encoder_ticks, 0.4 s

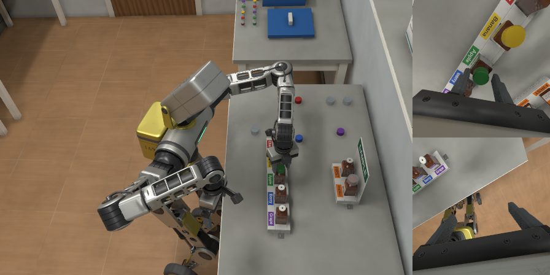R joints 1 122 34 118 -45 101 -138, 281 -290 326, 0 0 -100, 0 -100 0, 110. L joints 100 30 -97 108 -82 85 26, 400 80 114, 0 0 -100, 77 64 0, 46. Torso joints 395. Base. Camera 588 -893 1469, -30 58 -76, 92 37 -8
2059,3437,2439,3388,1540,3195,481,110,3186,2393,943,3272,1113,3020,2349,46,395,0,0,2048

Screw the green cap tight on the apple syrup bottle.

2059,3438,2440,3387,1541,3196,481,110,3209,2390,918,3271,1127,3001,2579,6,394,0,0,2048
